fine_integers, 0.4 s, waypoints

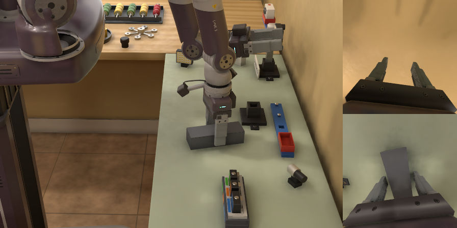R 432 -61 29, 0 -1 -100, -15 99 -1, 70. L 600 39 248, 95 -27 18, 27 96 1, 64. Base. Camera 252 -1147 772, 5 85 -53, 100 -6 -1
43172,-6093,2885,-2429,31321,-120,7034,59997,3915,24808,1968,13842,-2249,6387,0,0,0

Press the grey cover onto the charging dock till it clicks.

43164,-6082,2750,-2424,31297,-105,7034,59974,3897,24817,1976,13838,-2245,6387,8,2,1
